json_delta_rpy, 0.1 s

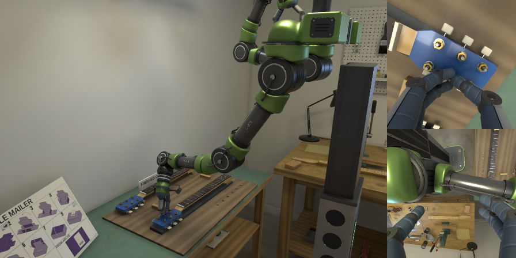R 220 -274 1747, -17 4 -98, 99 0 -17, 90, tips 0 -54 146, 12 53 147, -12 53 147. L 575 222 929, 1 -1 -100, -34 94 -1, 0, tips 0 7 144, 12 -3 145, -12 -4 145. Base. Camera -214 1189 1672, 53 -81 -27, -84 -55 1

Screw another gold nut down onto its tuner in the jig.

{"left": {"position": {"x": 0.2, "y": -0.3, "z": 0.0}, "rotation": {"roll": -0.3, "pitch": -0.2, "yaw": -13.2}}}
